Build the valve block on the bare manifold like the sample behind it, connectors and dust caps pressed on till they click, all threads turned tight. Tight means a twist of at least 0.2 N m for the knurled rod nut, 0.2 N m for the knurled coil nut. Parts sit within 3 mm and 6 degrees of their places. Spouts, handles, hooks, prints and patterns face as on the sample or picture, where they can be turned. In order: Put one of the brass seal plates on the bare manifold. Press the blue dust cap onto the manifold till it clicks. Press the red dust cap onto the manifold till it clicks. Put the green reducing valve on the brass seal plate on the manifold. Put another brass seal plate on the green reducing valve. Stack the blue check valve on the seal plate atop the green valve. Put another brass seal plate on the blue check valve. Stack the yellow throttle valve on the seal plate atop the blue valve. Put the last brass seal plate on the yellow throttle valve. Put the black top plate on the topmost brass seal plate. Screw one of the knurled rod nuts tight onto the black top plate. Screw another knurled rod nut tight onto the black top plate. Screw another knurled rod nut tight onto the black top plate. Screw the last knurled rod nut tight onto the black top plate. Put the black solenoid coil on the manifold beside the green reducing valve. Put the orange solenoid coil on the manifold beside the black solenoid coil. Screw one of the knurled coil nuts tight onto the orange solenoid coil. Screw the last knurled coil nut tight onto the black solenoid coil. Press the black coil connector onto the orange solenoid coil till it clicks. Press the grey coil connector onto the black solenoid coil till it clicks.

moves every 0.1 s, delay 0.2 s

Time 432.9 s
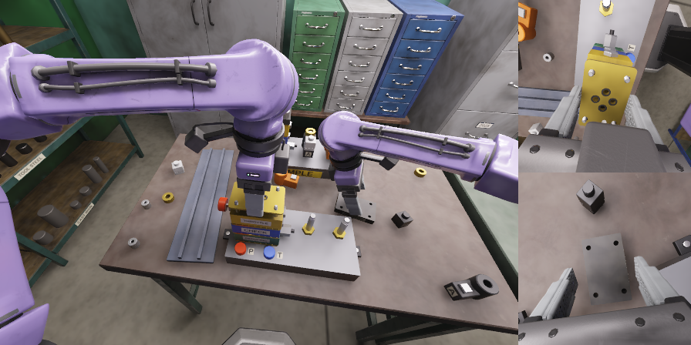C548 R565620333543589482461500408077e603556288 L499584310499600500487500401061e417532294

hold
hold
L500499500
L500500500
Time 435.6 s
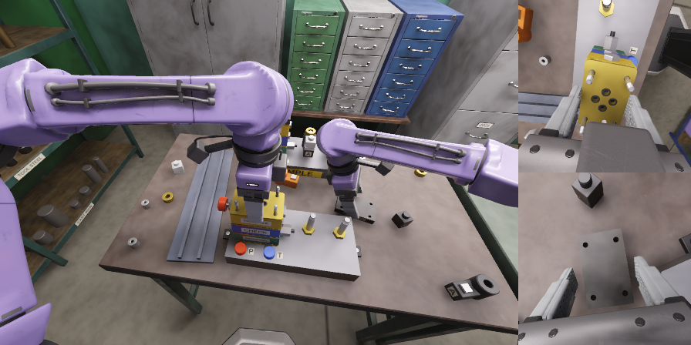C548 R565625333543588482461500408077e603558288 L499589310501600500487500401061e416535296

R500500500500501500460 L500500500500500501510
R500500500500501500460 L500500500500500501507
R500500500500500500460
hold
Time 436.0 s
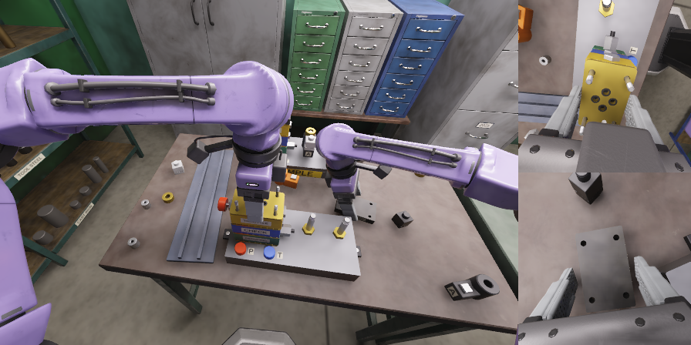C548 R565627333543588482461500408077e603560289 L499589310501600500487500401069e416535296

R500500499500500500460
R500500499500500500490
R500498499500500500490 L500498500
R500490500500500500490 L499490500
R499479500 L497479500500499500500
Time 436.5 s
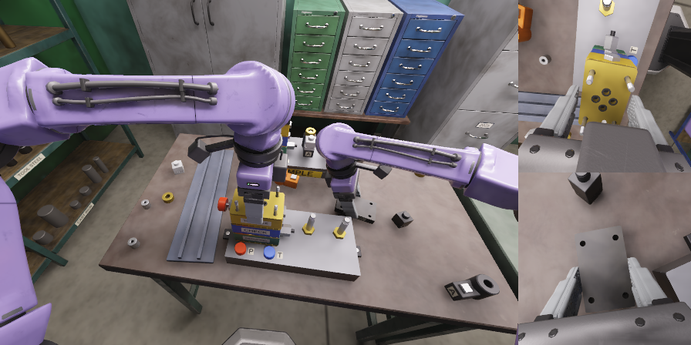C548 R565627333543589482461500408061e603560289 L499589310500600500487500401068e416535296

R496462499e496478496 L488467503500495499500e491489488
R491447496500499499500e493469494 L476461506500489500468e483488482
R483439494500498499500 L464468510500483500500
R477437492500497499500 L455480513500479500500
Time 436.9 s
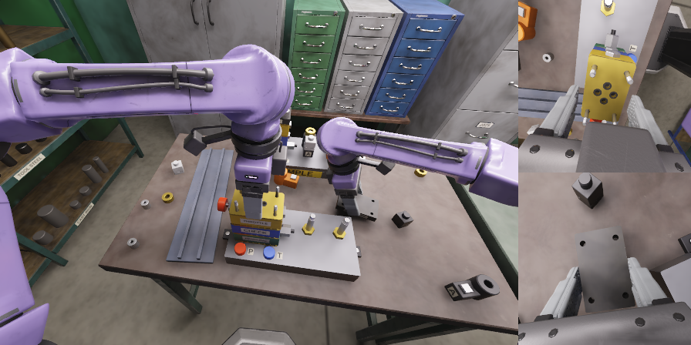C548 R565622332543589482461500408061e602557288 L498584310500600500489500401068e415533293

R470438490500497500500 L450494514500477500500
R465441488500496500500e473459492 L448503515500476500500e462509481
R460445486500496500500e469462493 L448511515500476500500e463514483
R456449485500495500500 L449517515500476500500e464517483
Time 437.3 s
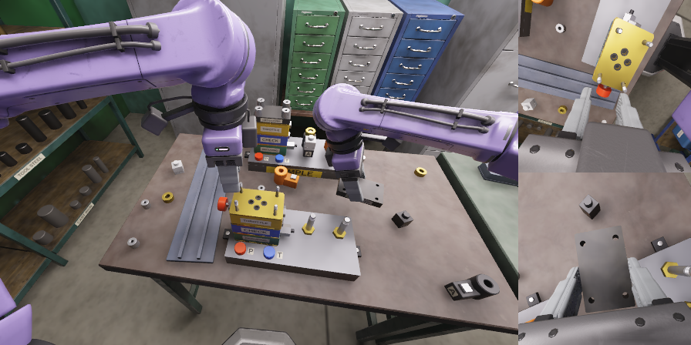C548 R558602330543589483463500407061e598544285 L485576314500600500510500400036e406531287

R453453484500495499500 L449521516500476501500e466519483
R449458483500494499500 L449524515500475501500e467522483
R446463481500494500500 L448528515500475501500
R443467480500493500500 L448531515500476500500
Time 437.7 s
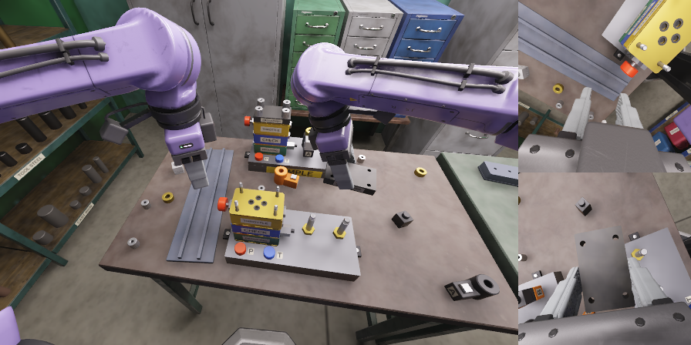C548 R545585326544589486468501405061e587532283 L468581319501600500536500407036e394536281

R441474479500493500500 L449534515500476500500
R439481479500493500500e450486494 L449537515500476500500
R438490479500493500500e451493498 L449540515500476501500
R439499480500493500500 L450543515500476501500
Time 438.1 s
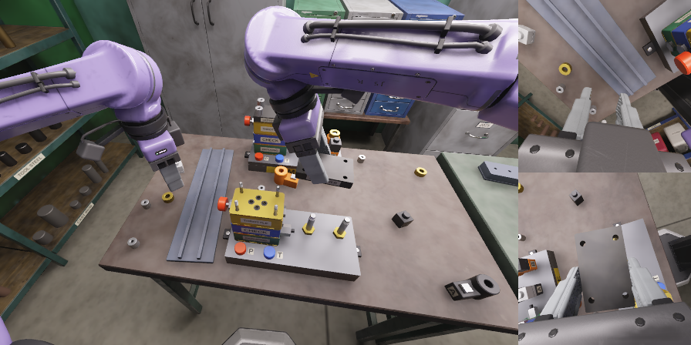C548 R527574320546588489475501403061e572522280 L452590324501600500561500420036e384544275

R446508482500493500500 L452546515500477501500
R455514484500494500500 L454547514500478500500
R468515488 L460544512500481500500
R479513493 L467539510500484500500
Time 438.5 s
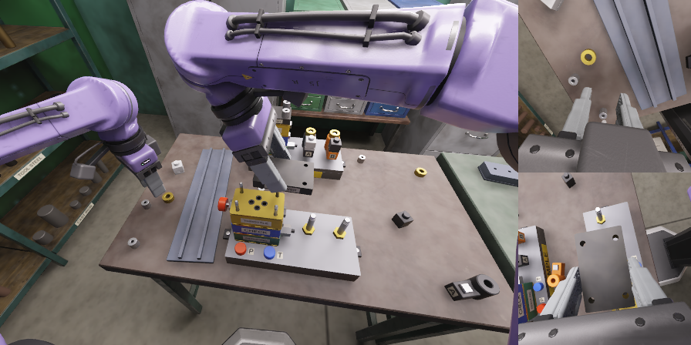C548 R507573313547588493483501401061e557521279 L435604329500600500580500440036e376554269

R489508496500499501500 L477530507500488501500
L484521505500492501500
R499501499 L491512502
hold
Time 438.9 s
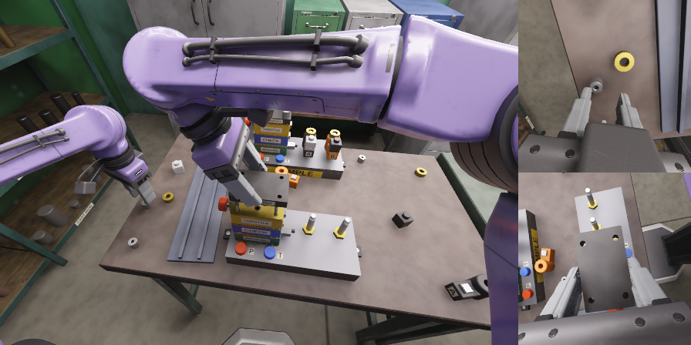C548 R499577310547588494486501401061e550523280 L424617332501600499590499456036e373561266

hold
hold
L500500500
hold
